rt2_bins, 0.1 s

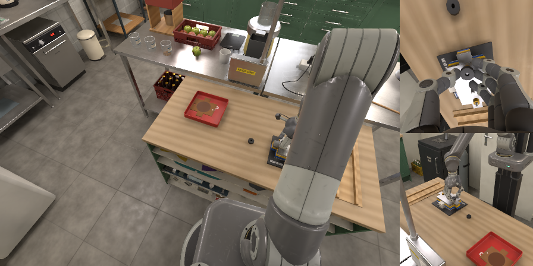R 553 -115 964, 0 0 -100, 91 -41 0, 27, tips 0 -24 176, 30 20 177, 0 26 178, -30 17 177. Base. Camera 8 175 1729, 53 14 -83, 26 -97 0

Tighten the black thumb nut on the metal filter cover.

0 128 128 128 128 128 85 235 128 128 128 128 127 128 128 128 128 128 128 128 128 128 128
